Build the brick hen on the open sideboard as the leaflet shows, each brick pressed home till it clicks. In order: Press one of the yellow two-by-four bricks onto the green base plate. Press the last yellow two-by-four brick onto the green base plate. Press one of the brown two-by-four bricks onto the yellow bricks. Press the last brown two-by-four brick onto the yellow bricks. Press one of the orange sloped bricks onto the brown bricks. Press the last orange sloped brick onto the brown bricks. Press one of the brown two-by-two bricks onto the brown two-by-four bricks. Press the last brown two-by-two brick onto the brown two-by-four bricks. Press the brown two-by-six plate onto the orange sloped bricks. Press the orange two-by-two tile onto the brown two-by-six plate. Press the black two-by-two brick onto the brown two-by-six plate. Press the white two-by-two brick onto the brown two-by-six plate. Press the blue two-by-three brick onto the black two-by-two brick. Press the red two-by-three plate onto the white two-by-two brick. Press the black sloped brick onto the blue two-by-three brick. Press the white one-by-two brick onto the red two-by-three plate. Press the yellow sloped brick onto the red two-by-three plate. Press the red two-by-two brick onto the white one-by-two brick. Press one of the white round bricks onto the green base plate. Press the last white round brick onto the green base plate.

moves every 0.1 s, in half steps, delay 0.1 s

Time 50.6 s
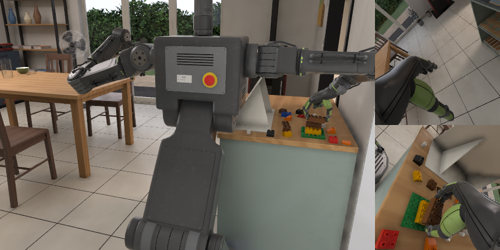C518 R636592561510598519413500549058t515509624i524582625m506582625r489542556l478542551e641527472 L437560632500600499468499405096t515512623i521394624m504394625r487393622l472396602e392553559

R492506512500478500500
hold
hold
hold
hold
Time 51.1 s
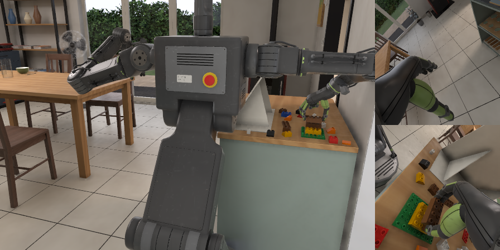C518 R635594564507598520406499533058t515509624i524582625m506582625r489542556l478542551e643528479 L437560633500600499468499405096t515512623i521394624m504394625r487393622l472396602e392553559

R503514497499500499500
R505528494
R504528496
R500518500501500499500
R500512500
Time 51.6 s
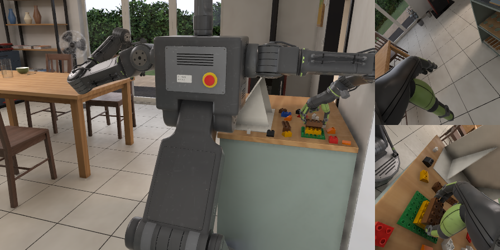C518 R635598564507598520406500533058t515509624i524582625m506582625r489542556l478542551e643529479 L437560633500600499468499405096t515512623i521394624m504394625r487393622l472396602e392553559

R500508500
R500504500
hold
hold
hold
R500498500
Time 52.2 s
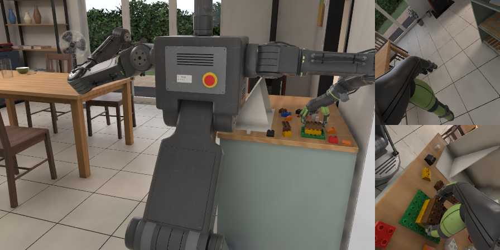C518 R635601564508598520406501533058t515509624i524582625m506582625r489542556l478542551e644529480 L437560633500600499468499405096t515512623i521394624m504394625r487393622l472396602e392553559

R499500501
hold
R500500500
R500502500
hold
R500502500
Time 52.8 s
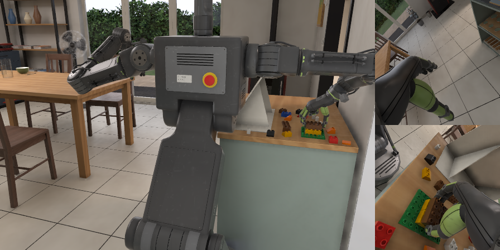C518 R635601564508598520406501533058t515509624i524582625m506582625r489542556l478542551e644529480 L437560633500600499468499405096t515512623i521394624m504394625r487393622l472396602e392553559

R501504499
R501506499
R501508499
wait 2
R501510499t502537492i498480497m500481495r500501500
R500516497t503544488i498477496m500478494
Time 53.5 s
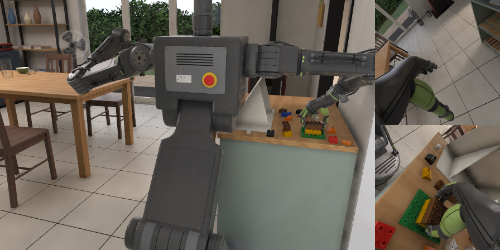C518 R635602564508598520406500533058t515510624i524582625m506583625r489542556l478542551e644530480 L437560632500600499468499405096t515512623i521394624m504394625r487393622l472396602e392553559

R500520497t504546487i498475495m500476493
R498524496m500477494
R498528496i498476496m499477494
R498528496
R498528496
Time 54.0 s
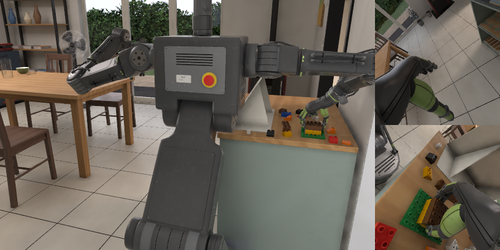C518 R635603564508597521406501534057t514509624i523581625m506581625r490543556l478542551e644530480 L436560632500600499468499405096t515512623i521394624m504394625r487393622l472396602e392553559

R501530496
R501532496
hold
hold
R504500501t504537493i499483498m500484497
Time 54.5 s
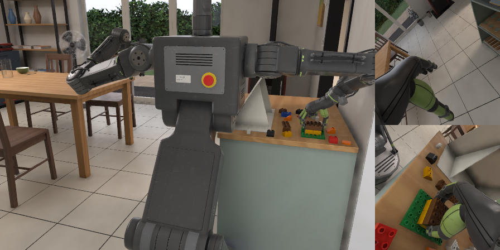C518 R635603564508597522406500534057t513508624i523580625m505580624r490543556l478542551e644530480 L436560632500600499468500405096t515512623i521394624m504394625r487393622l472396602e392553559

R504498501t501513500i500494500m500494500
Rt499499500i500501500m500501500
R501500499t499497500i500503500m500503500
R501498499t499496500i500505500m500505500
R501494499t501490499i500513500m500513500r500498503l501498503
